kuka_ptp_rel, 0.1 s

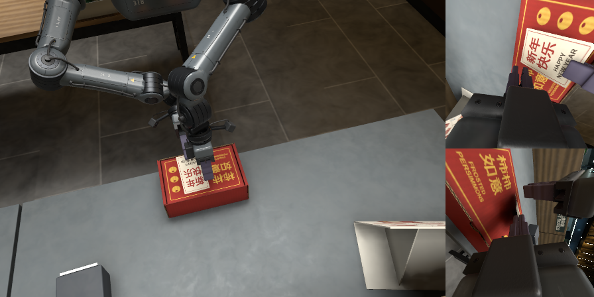R joints 76 22 -112 105 -11 -80 31, 567 -22 980, 91 0 -42, 42 0 91, 0. L joints 95 -1 -116 56 -63 5 60, 650 19 981, 27 0 -96, -96 0 -27, 9. Torso joints 473. Base. Camera 1278 -13 1861, -62 8 -78, 22 97 -8

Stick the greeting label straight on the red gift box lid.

R: PTP_REL {A1 0.18, A2 -0.59, A3 -1.31, A4 -0.25, A5 0.67, A6 -0.21, A7 0.64}
R: GRIP(0.0)
L: PTP_REL {A1 -0.68, A2 -1.81, A3 -0.11, A4 -2.01, A5 -0.05, A6 0.19, A7 0.01}
L: GRIP(0.0)
